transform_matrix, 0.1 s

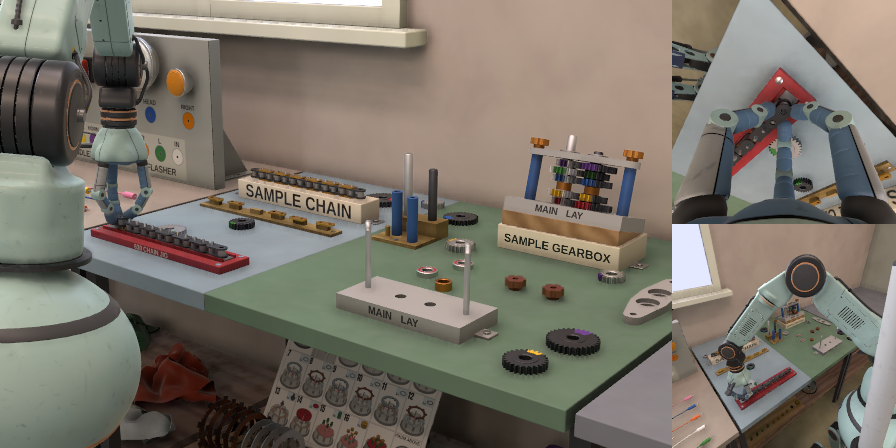R 351 345 39, -8 -1 -100, 98 17 -8, 16, tips 0 -20 146, 14 9 145, -11 7 144. Base. Camera -635 -969 480, 73 62 -28, 64 -77 -1
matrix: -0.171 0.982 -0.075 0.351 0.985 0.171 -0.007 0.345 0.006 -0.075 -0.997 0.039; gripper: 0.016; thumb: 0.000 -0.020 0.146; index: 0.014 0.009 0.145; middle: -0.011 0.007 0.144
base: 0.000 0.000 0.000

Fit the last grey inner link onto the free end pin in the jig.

matrix: -0.177 0.981 -0.075 0.351 0.984 0.177 -0.008 0.345 0.005 -0.075 -0.997 0.034; gripper: 0.001; thumb: 0.001 -0.004 0.139; index: 0.010 -0.002 0.141; middle: -0.012 0.000 0.143
